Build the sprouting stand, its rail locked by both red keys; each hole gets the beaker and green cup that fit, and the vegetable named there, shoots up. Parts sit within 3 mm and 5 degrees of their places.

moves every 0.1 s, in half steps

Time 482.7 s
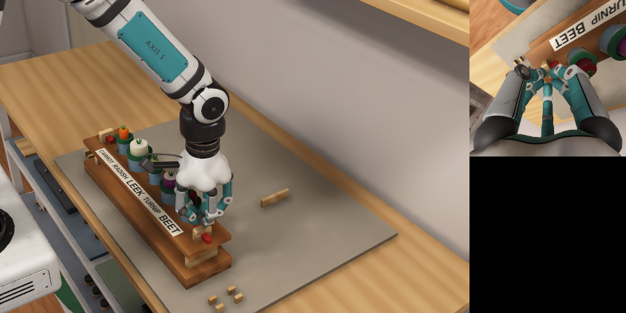C536 R493686452500600500575500566014t500483647i516494647m508511647r491512647l487496647e431549419

R498510498t500505500i495502500m496495500r504495500l506502500
R498512498t500505500i495502500m496495500r504495500l508502501
R500512498t500506500i494502500m495493501r505493501l508503501
R500510500t500506499i494502499r505493500
R500508500t500507499i492503501r505493499
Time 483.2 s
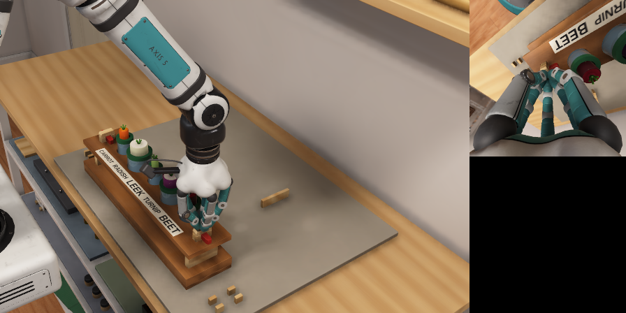C536 R493689452500600500575500566006t500488648i512496648m506508651r494509651l491497652e433550420

R500506498t500505497i491503499m495493496r505492496l508503496
R498506496t500507496i491504494m492491494r508490494l512504494
Rt500508496m492491495l511504495
Rt500508496m493491495r508490495l510504495
Rt500507496l509504495
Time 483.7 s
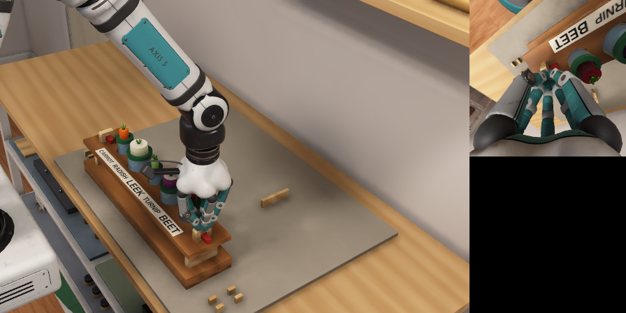C536 R493689452501600500575499566003t500489648i510496649m506506651r495508651l492497651e434550420

R498506498r508490494l509504495
R498510498i492504495m494491495
R498514496i493504495
R498518496t500506496l509505495
R498520498l508505496
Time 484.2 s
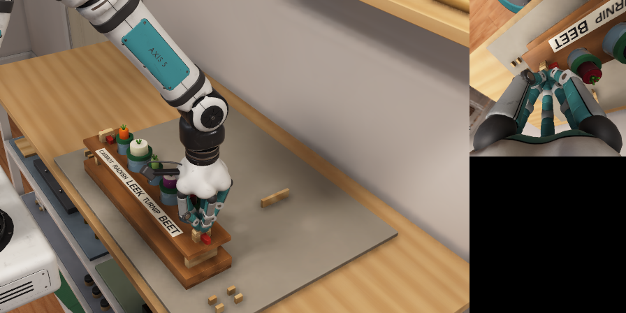C536 R494689452501600500575499566002t500489648i511495648m506505651r495506651l492496651e434550420

R498524498i493505496r508492495
R498528496i494505496r509492495l507506495
R496530496m493494496
R496532496
R495534494t500506496i495506496m494494496l507506495
